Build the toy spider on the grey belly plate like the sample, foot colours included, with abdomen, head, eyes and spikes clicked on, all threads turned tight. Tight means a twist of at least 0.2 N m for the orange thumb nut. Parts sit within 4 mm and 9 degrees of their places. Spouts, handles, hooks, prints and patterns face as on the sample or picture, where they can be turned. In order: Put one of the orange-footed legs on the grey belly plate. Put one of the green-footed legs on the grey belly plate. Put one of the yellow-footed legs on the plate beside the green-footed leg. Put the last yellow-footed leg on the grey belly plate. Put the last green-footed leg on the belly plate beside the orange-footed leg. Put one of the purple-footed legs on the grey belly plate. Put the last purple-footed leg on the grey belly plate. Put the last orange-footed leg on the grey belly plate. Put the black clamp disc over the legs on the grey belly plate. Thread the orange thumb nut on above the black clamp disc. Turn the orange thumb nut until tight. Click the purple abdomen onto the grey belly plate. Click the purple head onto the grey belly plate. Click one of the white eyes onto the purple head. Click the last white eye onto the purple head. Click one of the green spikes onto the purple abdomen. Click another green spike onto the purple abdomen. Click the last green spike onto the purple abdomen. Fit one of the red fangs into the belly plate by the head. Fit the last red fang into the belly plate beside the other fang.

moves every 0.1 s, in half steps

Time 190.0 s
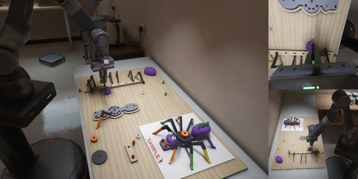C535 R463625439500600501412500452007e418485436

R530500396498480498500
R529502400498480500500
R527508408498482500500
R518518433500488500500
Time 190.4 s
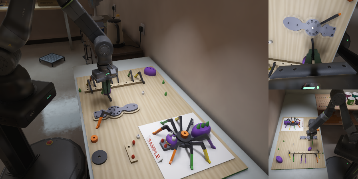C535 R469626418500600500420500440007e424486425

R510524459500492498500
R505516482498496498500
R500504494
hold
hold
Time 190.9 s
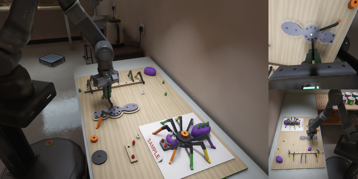C535 R470629414500600499421500438007e428488423

R498500500
hold
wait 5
R498506500508500506500
R496512502515500511500
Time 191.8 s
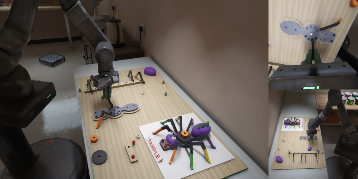C535 R470631415497600503421500439007e429489422

R498512500510500507500
R498510500
R498508500
R498508500500500500500
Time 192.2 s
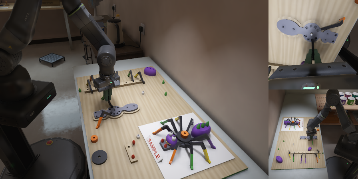C535 R470633415495600506421500438007e432491421

hold
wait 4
R496498500
hold
hold
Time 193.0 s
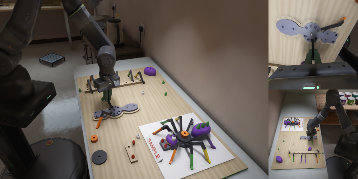C535 R470633415495600506421500438007e433492421

R498500500
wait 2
R498502500
R498506500500500500510
R498506500
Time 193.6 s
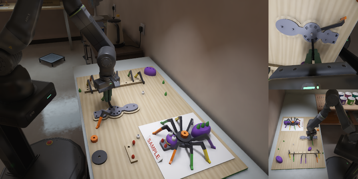C535 R470634415495600506421500438007e434492421

hold
hold
hold
hold
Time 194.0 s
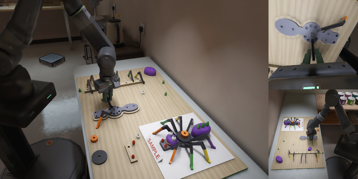C535 R470635415495600506421500438017e434493421

hold
hold
R498480498
R498462498
R496450500
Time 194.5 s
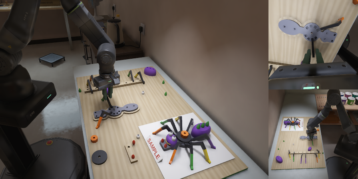C535 R470629415495600506421500438017e431490421

R496446502
R490462509
R481486519500502500500
R462498542498506498500
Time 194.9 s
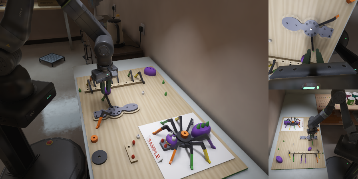C535 R467623418495600506420500440017e424485421

R445498563498510498504
R432498574498510498500
R428500578496510498500
R426500580496510498500
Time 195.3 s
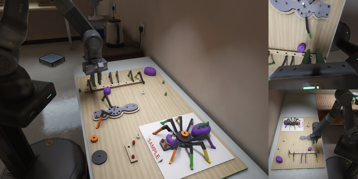C535 R452623435497600503416499446021e415482431

R430498578498510498500
R441498563500510498500
R455500549500508498500
R473500528
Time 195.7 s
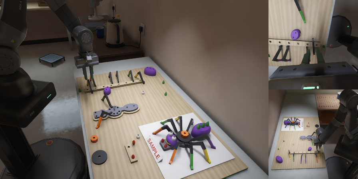C535 R441623448499600501413500451021e405480439

R491500511
hold
hold
R498498498
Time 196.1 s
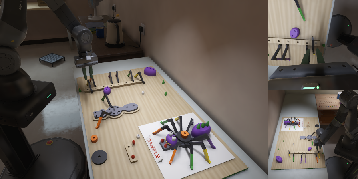C535 R440623449499600502413500452021e405480440

hold
R500500500
R500510500
R498522500
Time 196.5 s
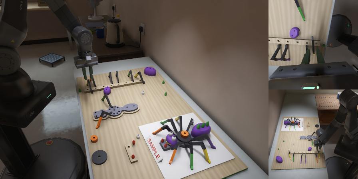C535 R440625449499600502413500452021e405480441

R498536498
R500544498500502500500
R500540498
R498528498
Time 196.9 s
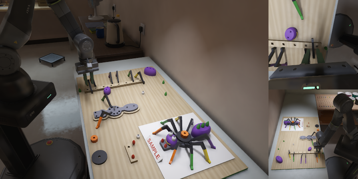C535 R440634449499600502412500452021e413486447

R498514498
hold
hold
R498498498500500500479
hold
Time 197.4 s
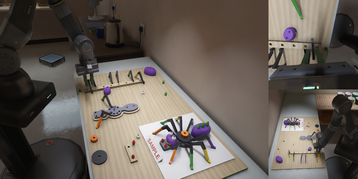C535 R440635449499600502412500452021e414487448

hold
hold
hold
hold
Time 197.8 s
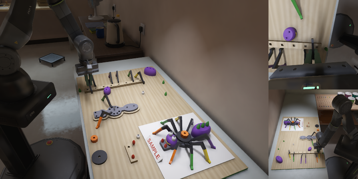C535 R440635449499600502412500452007e414487448

R500482498
R504460496
R515434485500506500500
R533418472500512500500
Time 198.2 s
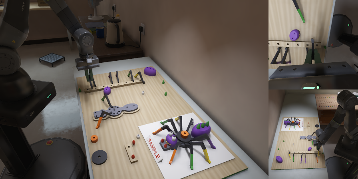C535 R443624447499600502411500455007e408482441

R556432455498518500500
R573458440498526500500
R584482433498530498500
R586496431498530498500
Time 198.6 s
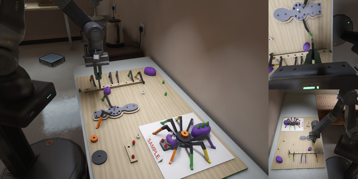C535 R459616434499600501404500474007e408479430

R584500431498528498500
R580502433498528498500
R569508444498524498500
R552518459498518500500
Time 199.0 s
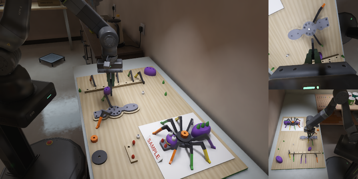C535 R474617422500600501400500491007e420483424

R529538476498510500500
R510558491500504498500
R500554498500502498500
R498536498
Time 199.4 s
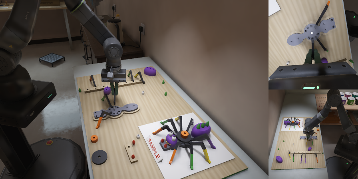C535 R479628419500600500400500497007e430490424

R498516500
R498504500
hold
hold
R498502500
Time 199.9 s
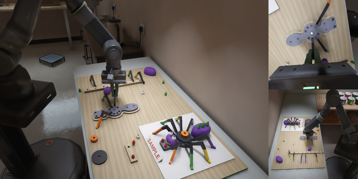C535 R479630419500600500400500496007e432491425

R498506498
R498508498
R498510500
R498510500
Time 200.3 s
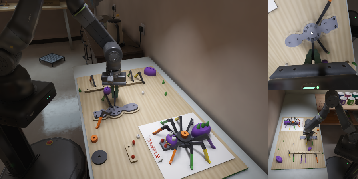C535 R479632419500600500400500496007e433492425

R498508500
hold
hold
hold
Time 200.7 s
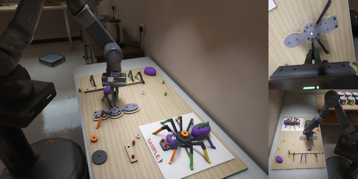C535 R479633419500600500400500496007e434493425

R498506498
R498512498500500500510
R498508500
hold
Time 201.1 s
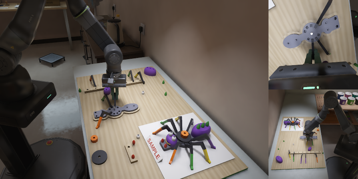C535 R479634419500600500400500496009e435494426

hold
hold
hold
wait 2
R498482498
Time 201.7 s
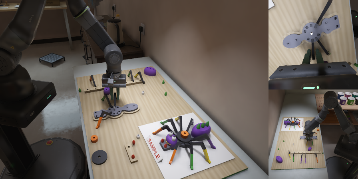C535 R479634419500600500400500496017e435494426

R498462498
R498448498
R498446502
R505464514500496500500
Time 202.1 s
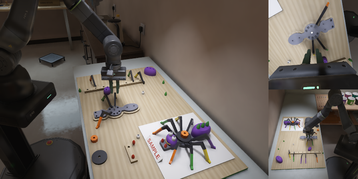C535 R479624420500600500400500496017e428489424

R516486527500492500500
R531498552500486500500
R542500576502480500504
R551498587502476500500
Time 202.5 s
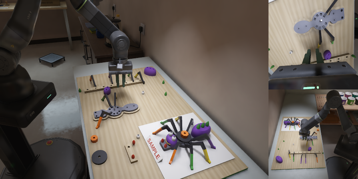C535 R487623433500600500401500484017e429491429

R553498591500476500500
R553498593502476500500
R553500593502474500500
R553498591502474500500
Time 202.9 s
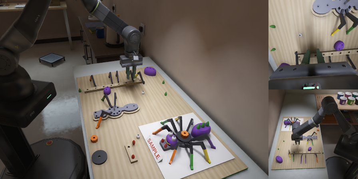C535 R499623454499600500406499465021e434498440

R553498591502476500500
R551498587502476500500
R544498578502478500500
R531498556502484498500
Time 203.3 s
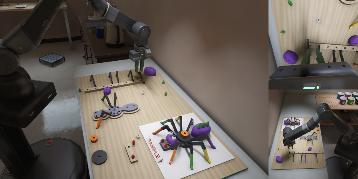C535 R510623472498600501414499449021e440508450

R520498535502490498500
R509498514
hold
R498498498
hold
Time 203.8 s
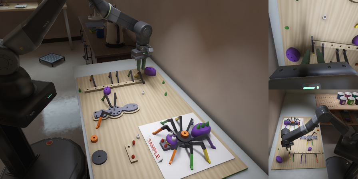C535 R512623475499600502415500447021e441510452

hold
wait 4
R500508500500498500500
R502522500
R500536500
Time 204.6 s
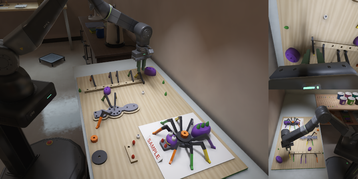C535 R512625476499600502416500446021e442512453

R498542498
R498538498
R498526498
R498512498
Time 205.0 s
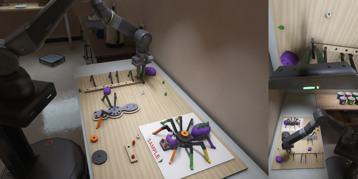C535 R513634476499600501416500446021e445516454

hold
hold
R498498500500500500479
hold
R498498498
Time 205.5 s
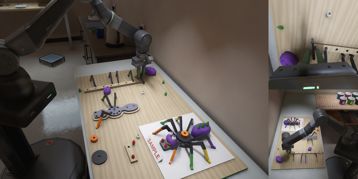C535 R513635476499600501416500446021e445517454

hold
hold
hold
hold
hold
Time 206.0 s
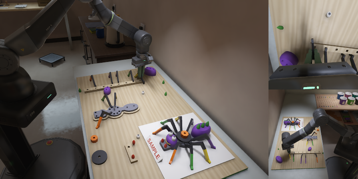C535 R513635476499600501416500446007e445517454

R498480498
R498460498
R495432490500502500500
R491418476500508500500
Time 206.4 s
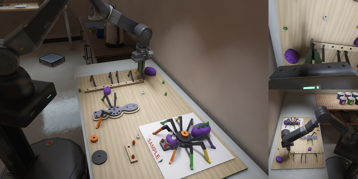C535 R512624474499600502415500447007e442512452

R483432449500516500500
R476460423500524500500
R473482405500530500500
R470492397498534500500
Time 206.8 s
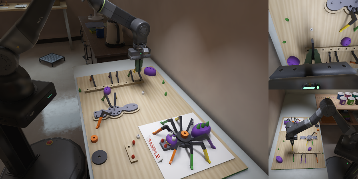C535 R507616457500600502406500465007e437501443

R468498396498536500500
R468498394498536500500
R468498394498534500500
R468498394498534500500
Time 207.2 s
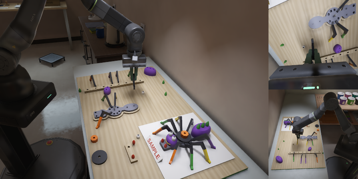C535 R501616433500600501400500492007e434494431

R468498394500534500500
R468498396500534500500
R468500396498536500500
R468504396498536500500
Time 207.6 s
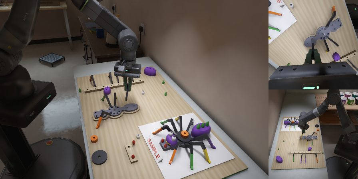C535 R494617410500600501402500519007e431490419

R468522400498532500500
R473540409498528500500
R480542433500522500500
R486534459500522500500
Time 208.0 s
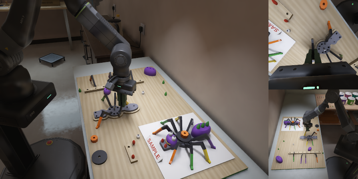C535 R489625393500600501408500539007e434492409

R491518482498552500500
R496504496498588500500
R498498500500604500500
R500498500500608500500
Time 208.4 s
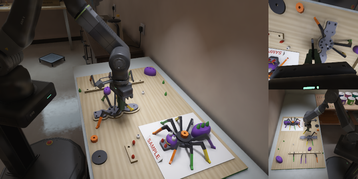C535 R488626391500600500442500582007e436493408

R500498500500608500500
R498498502502608500500
R498498500502608500500
R498498500500608500500
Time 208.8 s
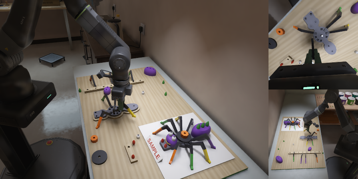C535 R489626391500600500531500595007e436493408

R498498500500608500500
R498502500500600500500
R498512500500562500500
R498520500
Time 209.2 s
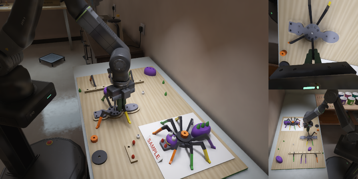C535 R489628391500600500579500562007e437494408

R498516500500504500500
hold
hold
hold
R498502500
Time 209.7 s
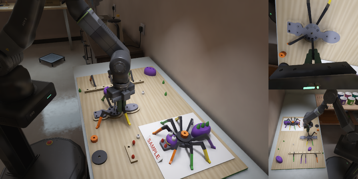C535 R489630391500600500579500561007e438495408

R498506500
R498508500
R498510498
R498510498
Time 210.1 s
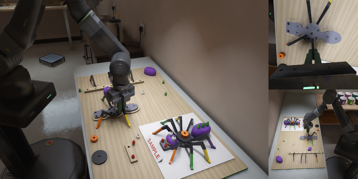C535 R489632391500600500579500561007e439496408

R498508500
hold
hold
hold
R498506500
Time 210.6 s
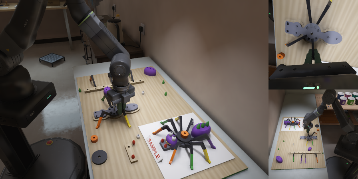C535 R489633391500600500579500561007e440497408

R498512500500500500510
R500508500
hold
hold
